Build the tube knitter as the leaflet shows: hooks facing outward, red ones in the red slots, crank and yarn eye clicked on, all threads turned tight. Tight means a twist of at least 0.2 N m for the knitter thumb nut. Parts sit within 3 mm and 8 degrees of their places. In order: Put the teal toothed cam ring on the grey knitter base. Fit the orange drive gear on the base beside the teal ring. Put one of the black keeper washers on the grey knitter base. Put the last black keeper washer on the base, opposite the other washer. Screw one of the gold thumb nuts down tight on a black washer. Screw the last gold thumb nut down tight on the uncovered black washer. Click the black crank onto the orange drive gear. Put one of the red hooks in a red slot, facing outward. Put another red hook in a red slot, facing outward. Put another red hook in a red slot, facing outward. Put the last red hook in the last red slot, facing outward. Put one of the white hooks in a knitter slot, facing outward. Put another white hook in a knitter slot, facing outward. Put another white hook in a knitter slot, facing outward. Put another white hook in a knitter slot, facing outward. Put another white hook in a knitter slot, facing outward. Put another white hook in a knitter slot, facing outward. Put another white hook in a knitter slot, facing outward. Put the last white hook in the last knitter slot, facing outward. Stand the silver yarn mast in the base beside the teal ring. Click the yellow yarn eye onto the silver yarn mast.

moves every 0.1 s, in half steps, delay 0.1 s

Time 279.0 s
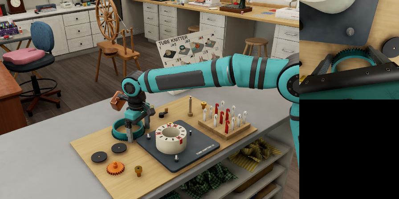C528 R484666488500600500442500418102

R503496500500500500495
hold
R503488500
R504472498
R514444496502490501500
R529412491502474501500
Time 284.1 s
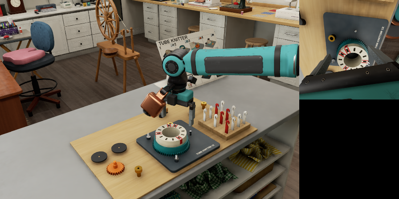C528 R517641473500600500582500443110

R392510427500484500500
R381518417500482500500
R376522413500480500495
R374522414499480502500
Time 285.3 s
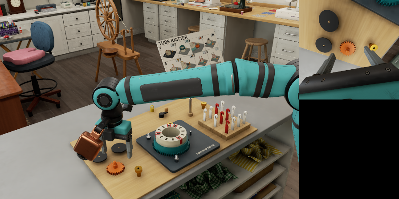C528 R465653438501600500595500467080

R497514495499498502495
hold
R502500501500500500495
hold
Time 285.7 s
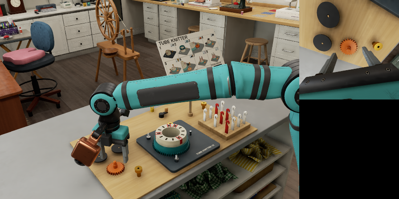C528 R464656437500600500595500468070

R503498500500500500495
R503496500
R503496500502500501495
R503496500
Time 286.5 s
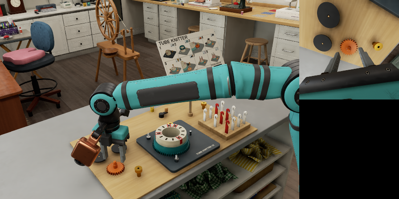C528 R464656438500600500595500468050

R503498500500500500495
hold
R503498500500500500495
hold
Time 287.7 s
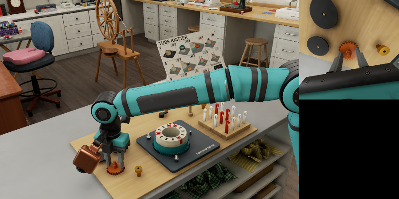C528 R464663438500600500595500468031

R501500498500500500494
hold
R503496500500500500494
hold
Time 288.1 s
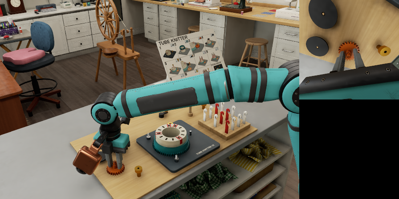C528 R464664438500600500595500468019

R503496500500500500494
hold
R503498500500500500494
hold
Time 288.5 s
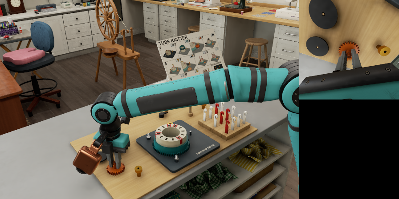C528 R464663438501600500595499468015

R503486500
R503468500
R504438501
R510410504
R528404517500498503500
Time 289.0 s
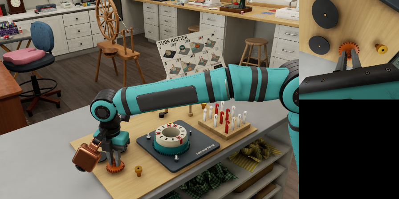C528 R465656438501600500595499468015

R560418534500496500500
R594442553500494500500
R620460570500492500500
R636468579500492500500
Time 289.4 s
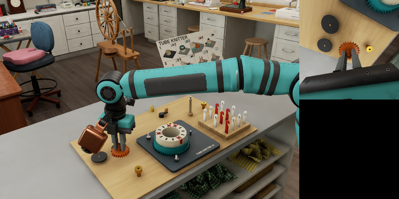C528 R477645445500600500596500471015

R645470584500492500500
R647472584501492498500
R647472584501492498500
R647472584501492498500
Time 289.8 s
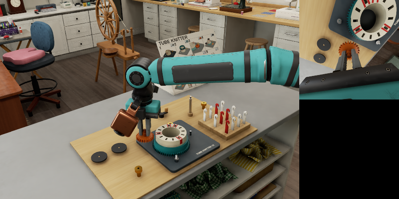C528 R497641457500600499597500475015

R646472585501490498500
R643472582501490498500
R637474580501492498500
R619490567501494498500
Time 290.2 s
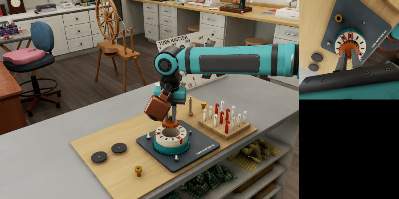C528 R521637471500600499598500481015

R593514552501496498500
R560548534501496498500
R531580519
R512588508
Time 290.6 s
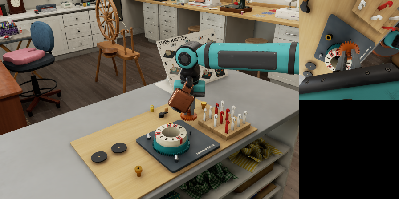C528 R536642479500600500599500483015

R504576501
R503548500
R504524498
hold
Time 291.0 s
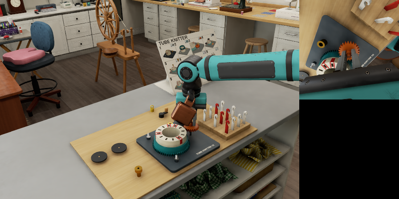C528 R536652480501600500599499483015

R501500498
hold
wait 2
R501504498
R501510498500498500500
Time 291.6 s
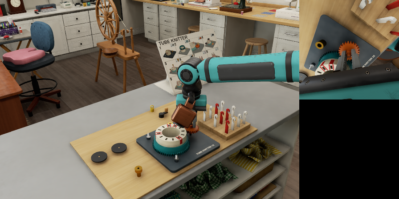C528 R536654480500600500599500483015

R501524498
R501532498
R501532498
R501526498
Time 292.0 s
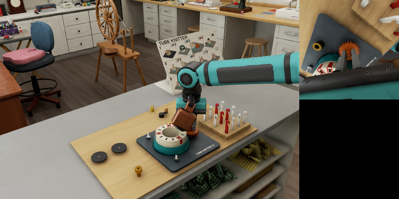C528 R536658479501600500599499484015

R501516498
hold
hold
R501500498500500503513
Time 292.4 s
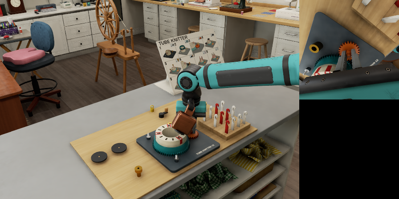C528 R536660479501600500599499484015

hold
hold
R503498500500500500500
R503494500
R502480501
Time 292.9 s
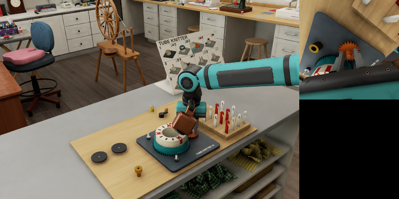C528 R536660479500600500599500484028

R500458500
R498428499
R495406496500504500500
R474412493500516500500
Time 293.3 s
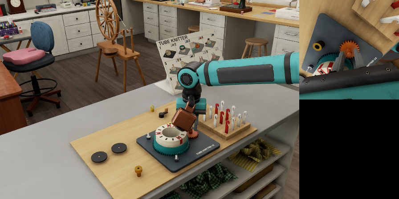C528 R535653480500600500599500484028

R447436488500534500500
R406472479500556500500
R375494473500574500540
R353508467500586500540
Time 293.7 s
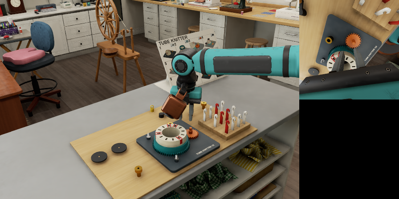C528 R523643477500600500591500459036

R346512467500592500540
R343512464500594500520
R343512464500596503500
R343512464500596503500
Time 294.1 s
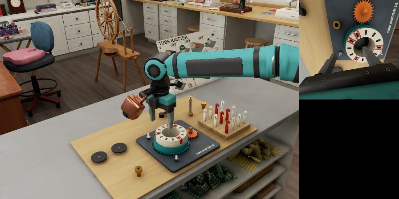C528 R500645472501600500563499422078

R345512465500594503500
R358516469500586503500
R373522472500576503500
R409540479499554502500
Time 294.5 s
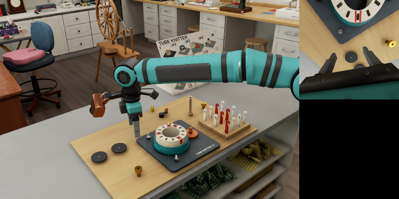C528 R475648467500600500516500401078

R442558487500534500500
R474560493500516500500
R491550498
R501528498
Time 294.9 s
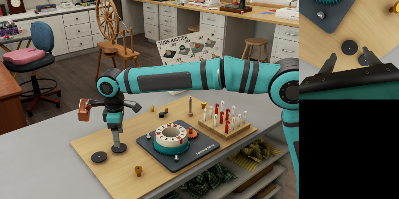C528 R465658465501600500495500400078

hold
R503502500
hold
hold
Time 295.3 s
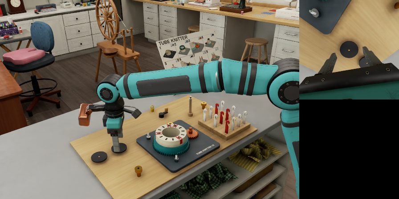C528 R465660465500600500495500400078

R500510500
R500520500
R500528500
R503528500
R503520500
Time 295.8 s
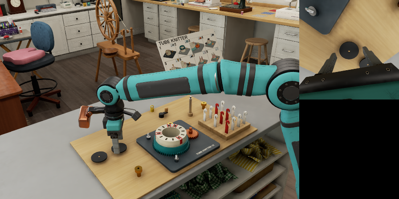C528 R465663465500600500495500400078

R503512500
hold
hold
hold
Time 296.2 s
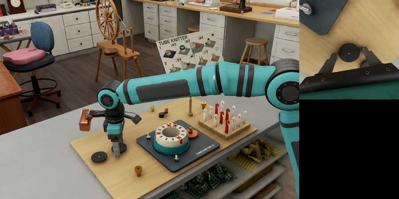C528 R465666465500600500495500400078

R503498500500500500496
hold
R503498500500500500496
hold
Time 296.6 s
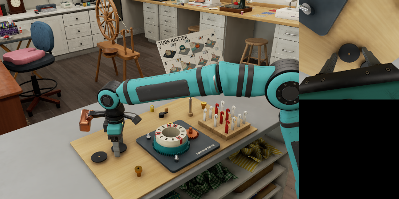C528 R465666465500600500495500400070

R503496500500500503496
hold
R503496500500500500496
hold
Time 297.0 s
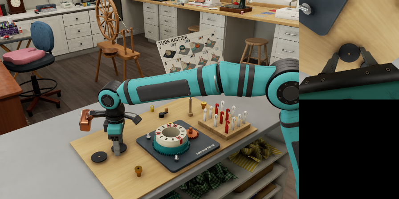C528 R465666465500600500495500400062

R501498498500500500496
hold
R503496500500500500496
R503496500500500500500
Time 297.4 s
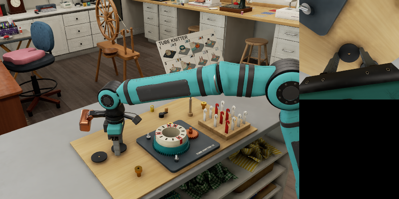C528 R465666465500600500495500400058

R503488500
R504474501
R525460508500504500500
R555450522500508500500
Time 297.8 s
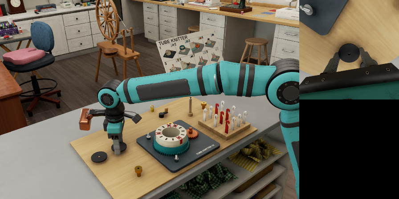C528 R466662466500600500494500400058

R590450534500514500500
R614454543500516500500
R618468544500516500500
R605480541500514500500
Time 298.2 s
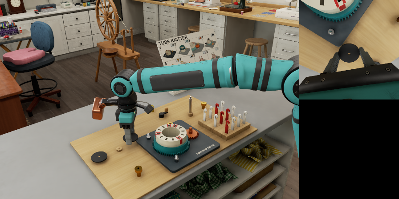C528 R484656472500600499486499401058

R583490533500512500500
R560498523
R539502513501506498500
hold
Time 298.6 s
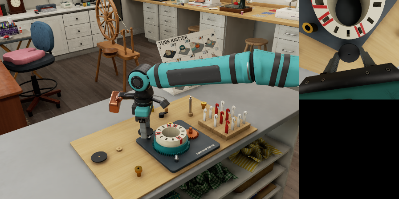C528 R493656476500600499481499402058

hold
hold
R503498500
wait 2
R503502500
R503510500
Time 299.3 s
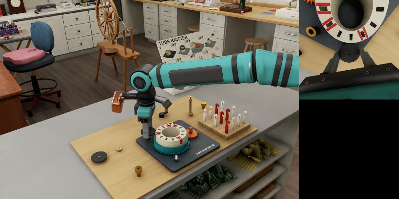C528 R494656476500600500480500402058

R503520500
R503526500
R503526500
R503520500
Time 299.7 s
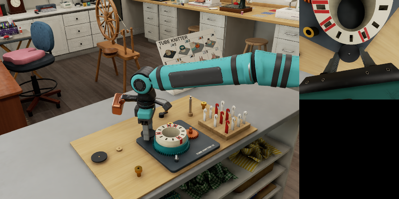C528 R494659476500600500480500402058

R503512500
hold
hold
R501500498500500500511
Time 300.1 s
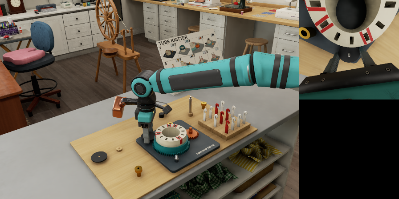C528 R494662476500600500480500402058

hold
hold
hold
R503492500
R503478500
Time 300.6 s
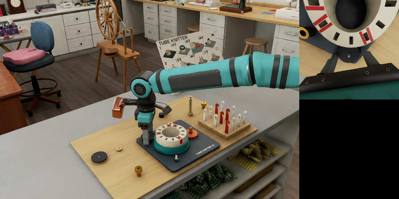C528 R493662476500600500480500402069

R500460500
R491444495
R476440487
R446458471
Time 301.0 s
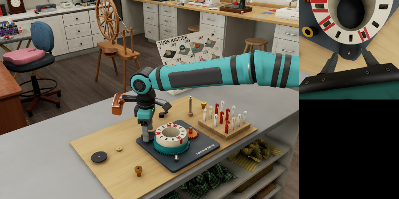C528 R492655475500600500480500402069

R415482455500500500508
R387504438
R371514432
R366518428
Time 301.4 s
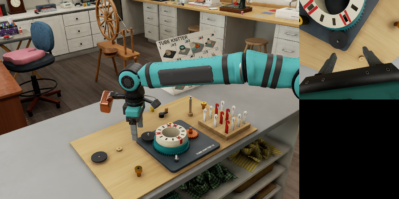C528 R478653468501600500480500402077

R366518428
R378516433
R394516442
R425518458
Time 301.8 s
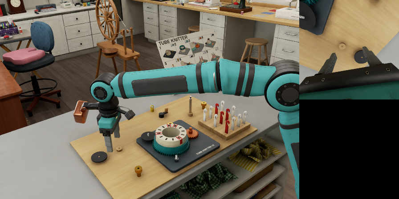C528 R456657457501600500480500402077

R453518475
R478512489
hold
hold
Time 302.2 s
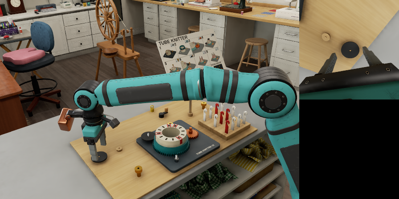C528 R448660453501600500480500402077

hold
R501508498
R500520497
R500528497
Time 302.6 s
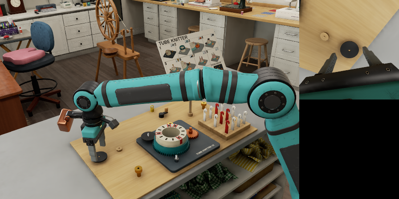C528 R448662453500600500480500402077

R501528498
R503520500500500503500
R503512500500500503496
hold
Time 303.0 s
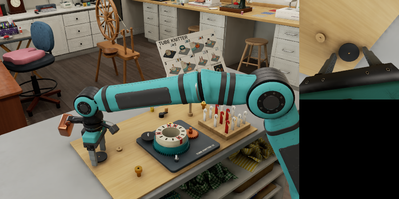C528 R448665453500600500480500402073

R501500498500500500496
hold
R503498500500500500496
hold
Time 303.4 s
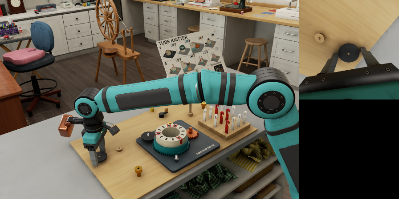C528 R447666453500600500480500402065

R503496500500500500496
hold
R503496500500500500496
hold
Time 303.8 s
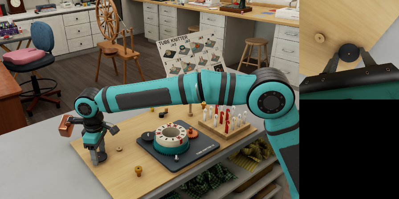C528 R447666453500600500480500402059

R503496500500500500496
hold
hold
R504486498500498500500
R513472498500494500500
